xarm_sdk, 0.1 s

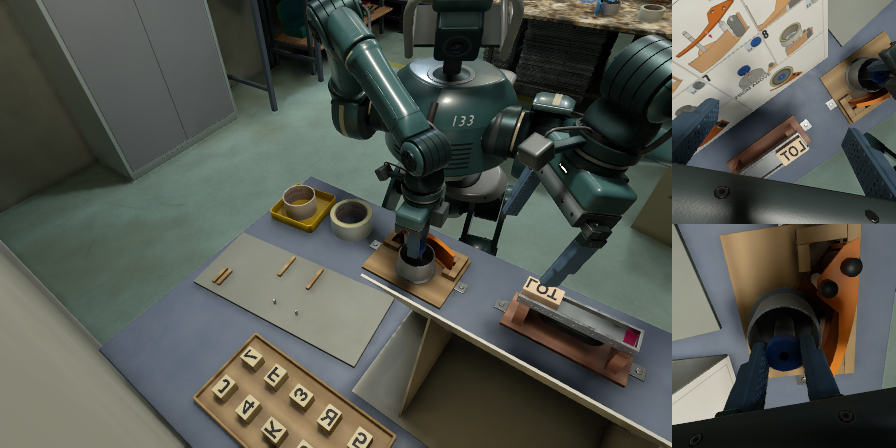R 362 68 934, 0 1 -100, -100 4 0, 28. L 461 244 1128, 14 -22 -96, -84 -55 0, 110. Base. Camera 869 228 1513, -59 -40 -70, -49 87 -7
right.set_servo_cartesian([361.8, 67.9, 934.4, -179.8, 0.3, -92.4])
right.set_gripper_position(217)
left.set_servo_cartesian([461.3, 244.4, 1127.8, 179.9, -15.4, -56.6])
left.set_gripper_position(850)
base.move(0.0, 0.0, 0.0)

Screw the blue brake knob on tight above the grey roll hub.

right.set_servo_cartesian([361.9, 68.0, 930.4, -180.3, 0.1, -95.4])
right.set_gripper_position(151)
left.set_servo_cartesian([461.9, 244.5, 1127.5, 179.8, -15.4, -56.6])
base.move(-0.1, -0.1, 0.0)
